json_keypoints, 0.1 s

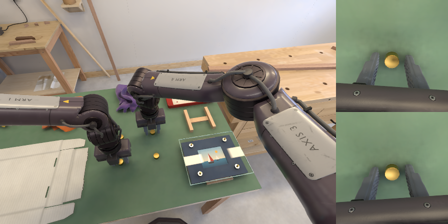R 510 86 16, 0 0 -100, 22 -98 0, 40. L 369 197 16, 0 0 -100, 22 -98 0, 40. Base. Head 2 50. Camera 133 5 603, 64 2 -77, 4 -100 0
{"right": {"points": [509.9, 86.6, 135.6, 503.4, 115.5, 15.5, 516.8, 56.7, 15.8]}, "left": {"points": [368.9, 196.7, 135.5, 375.5, 167.8, 15.5, 362.5, 225.9, 15.6]}, "base": [0.0, 0.0, 0.000], "head": [0.036, 0.872]}

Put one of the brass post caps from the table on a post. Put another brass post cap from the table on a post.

{"right": {"points": [509.9, 86.3, 136.0, 508.2, 95.7, 16.0, 512.6, 75.9, 16.1]}, "left": {"points": [368.7, 196.9, 135.8, 371.3, 187.3, 15.8, 366.9, 206.8, 15.8]}, "base": [-0.1, -0.2, 0.001]}
